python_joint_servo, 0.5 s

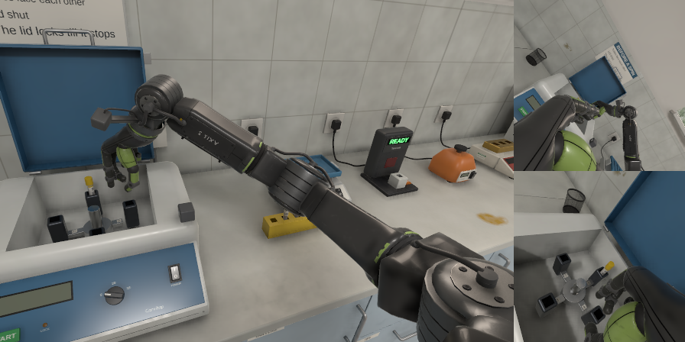R joints 77 43 -46 69 -122 86 -155, 632 -349 157, -6 13 -99, 99 -14 -8, 29, tips 18 26 119, 18 83 129, 5 58 111, -10 40 66, -22 38 60. L joints 31 21 1 132 -98 67 -95, 384 59 319, -22 -97 12, -97 22 5, 96, tips 15 12 123, 21 -106 124, 4 -106 125, -13 -107 122, -28 -104 102. Torso joints 438. Camera 195 42 528, 29 -81 -51, -92 -39 8
right.servo_j([1.347, 0.754, -0.796, 1.200, -2.123, 1.499, -2.707])
right.gripper.move(0.029)
right.move_thumb(0.018, 0.026, 0.119)
right.move_index(0.018, 0.083, 0.129)
right.move_middle(0.005, 0.058, 0.111)
right.move_ring(-0.010, 0.040, 0.066)
right.move_little(-0.022, 0.038, 0.060)
left.servo_j([0.545, 0.361, 0.013, 2.302, -1.706, 1.169, -1.666])
left.gripper.move(0.096)
left.move_thumb(0.015, 0.012, 0.123)
left.move_index(0.021, -0.106, 0.124)
left.move_middle(0.004, -0.106, 0.125)
left.move_ring(-0.013, -0.107, 0.122)
left.move_little(-0.028, -0.104, 0.102)
torso.move(0.438)

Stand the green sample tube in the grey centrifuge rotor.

right.gripper.move(0.096)
right.move_thumb(0.015, -0.012, 0.123)
right.move_index(0.024, 0.105, 0.124)
right.move_middle(0.006, 0.106, 0.125)
right.move_ring(-0.010, 0.041, 0.066)
right.move_little(-0.021, 0.039, 0.060)
